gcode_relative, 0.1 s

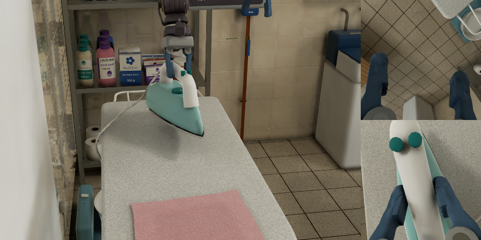R 571 -237 1066, 44 -1 -90, 20 -97 11, 28. L 368 22 1176, -2 -9 -100, -85 -53 6, 72. Base. Camera 1754 -407 1483, -90 13 -42, 15 99 0

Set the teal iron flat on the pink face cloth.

T1 G91 G1 X0.0 Y-0.1 Z0.8 A0.0 B0.0 C0.0 S0.3
M100 (base) 15.9 -0.5 0.0
